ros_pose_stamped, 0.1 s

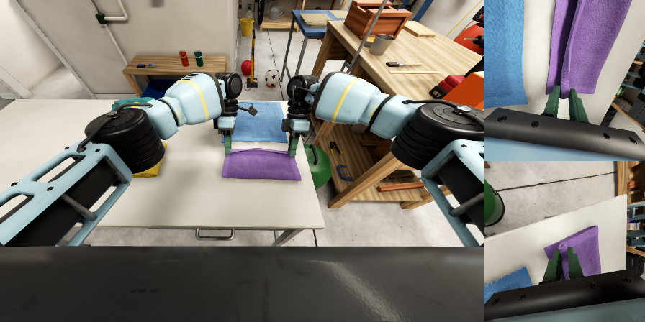R 542 -177 851, -46 2 -89, -88 5 47, 14. L 553 49 853, -46 2 -89, -89 4 46, 18. Base. Head 0 55. Camera 185 0 1303, 57 0 -82, 0 -100 0
right_pose: {position: {x: 0.5421, y: -0.1769, z: 0.8511}, orientation: {x: 0.668, y: -0.704, z: -0.172, w: 0.167}}
right_gripper: {position: 0.0136}
left_pose: {position: {x: 0.5526, y: 0.0495, z: 0.8531}, orientation: {x: 0.673, y: -0.701, z: -0.171, w: 0.162}}
left_gripper: {position: 0.0181}
base: {forward: 0.0000, left: 0.0000, turn_left: 0.000}
head: {pan: 0.000, tilt: 0.959}

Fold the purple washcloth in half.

right_pose: {position: {x: 0.5430, y: -0.1770, z: 0.8522}, orientation: {x: 0.672, y: -0.708, z: -0.157, w: 0.152}}
right_gripper: {position: 0.0202}
left_pose: {position: {x: 0.5536, y: 0.0500, z: 0.8545}, orientation: {x: 0.676, y: -0.705, z: -0.155, w: 0.145}}
left_gripper: {position: 0.0223}
